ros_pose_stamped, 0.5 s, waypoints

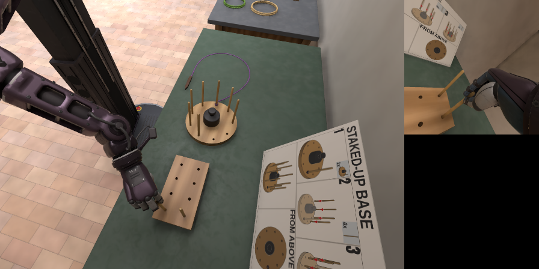R 402 -622 144, 20 -26 -94, 55 -76 33, 0, tips 13 31 104, 20 42 105, 5 44 105, -8 34 54, -18 33 49. Base. Camera 518 -707 628, -5 51 -86, 99 11 1
pose: {position: {x: 0.4015, y: -0.6215, z: 0.1440}, orientation: {x: 0.938, y: 0.304, z: 0.057, w: 0.159}}
gripper: {position: 0.0002}
thumb: {thumb_x: 0.0129, thumb_y: 0.0305, thumb_z: 0.1044}
index: {index_x: 0.0205, index_y: 0.0422, index_z: 0.1054}
middle: {middle_x: 0.0049, middle_y: 0.0444, middle_z: 0.1049}
ring: {ring_x: -0.0079, ring_y: 0.0341, ring_z: 0.0540}
little: {little_x: -0.0177, little_y: 0.0328, little_z: 0.0488}
base: {forward: 0.0000, left: 0.0000, turn_left: 0.000}

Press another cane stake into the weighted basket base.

pose: {position: {x: 0.4158, y: -0.5988, z: 0.1975}, orientation: {x: 0.935, y: 0.310, z: 0.057, w: 0.162}}
gripper: {position: 0.0000}
thumb: {thumb_x: 0.0130, thumb_y: 0.0360, thumb_z: 0.1038}
index: {index_x: 0.0197, index_y: 0.0396, index_z: 0.1045}
middle: {middle_x: 0.0046, middle_y: 0.0424, middle_z: 0.1037}
ring: {ring_x: -0.0089, ring_y: 0.0347, ring_z: 0.0512}
little: {little_x: -0.0178, little_y: 0.0338, little_z: 0.0461}
